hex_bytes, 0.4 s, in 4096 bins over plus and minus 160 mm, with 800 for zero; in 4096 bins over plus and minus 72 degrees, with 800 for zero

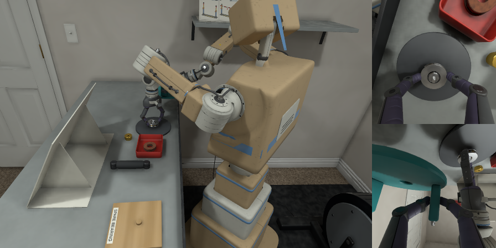R -90 483 1069, -86 50 7, -8 0 -100, 11, tips 0 -13 145, 0 14 146. L -140 615 969, 0 100 0, -83 0 -55, 48, tips 0 33 145, 0 -32 146. Base. Camera 653, 2 54 84, 100 -4 0

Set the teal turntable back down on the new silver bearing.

800800800800800800FFF8008008008008008008027F8856800800800BC4800800800800800800800800800
